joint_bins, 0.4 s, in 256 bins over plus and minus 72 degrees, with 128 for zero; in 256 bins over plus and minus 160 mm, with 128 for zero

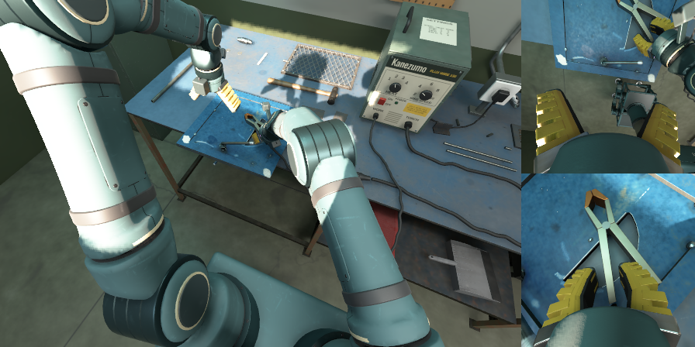R joints -42 85 -22 61 49 17 125, 642 272 892, 36 44 -82, 77 -64 0, 32. L joints 13 23 -4 98 -22 54 -5, 524 371 1104, 0 0 -100, 0 -100 0, 87. Torso joints 186. Camera 75 29 1570, 50 23 -83, 41 -91 0

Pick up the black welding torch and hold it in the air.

126 121 129 136 128 127 126 88 128 128 128 128 128 128 128 254 128
